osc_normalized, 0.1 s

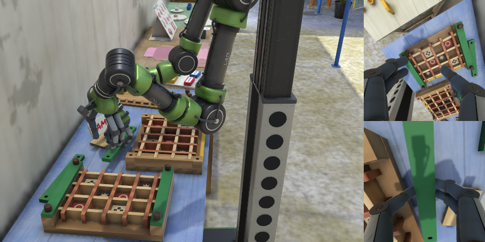R 471 -68 58, 7 2 -100, 96 -27 6, 30, tips 0 -22 144, 12 24 146, -12 24 146. L 440 391 350, 3 2 -100, 76 -64 1, 59, tips 0 39 146, 12 -38 147, -12 -38 147. Base. Camera 261 1351 914, -3 -88 -47, -100 3 1

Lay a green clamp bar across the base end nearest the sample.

[-0.002, 0.000, 0.141, 0.045, -0.114, 0.000, 0.76, 0.000, 0.000, 0.000, 0.000, 0.000, 0.000, 0.000, 0.000, 0.000, 0.000, 0.000, 0.000, 0.000, 0.000, 0.000, 0.05, 0.000, 0.000, 0.000, 0.000, 0.000, 0.000, 0.000, 0.000, 0.000, 0.000, 0.000, 0.000]
